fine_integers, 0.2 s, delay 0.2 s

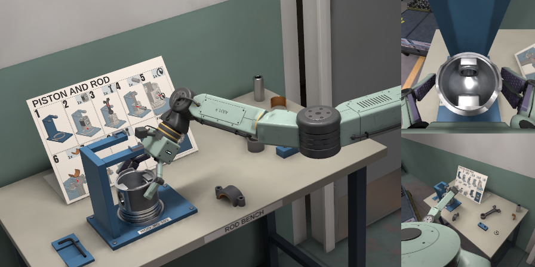R 861 445 855, 30 66 -68, 91 -42 0, 120. Base. Camera -101 1444 1711, 52 -71 -47, -83 -54 -11
86111,44526,85521,-21426,-13675,-9278,11998,0,0,0

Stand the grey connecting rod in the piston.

85647,43611,85786,-21435,-13677,-9253,12000,4,-1,-1
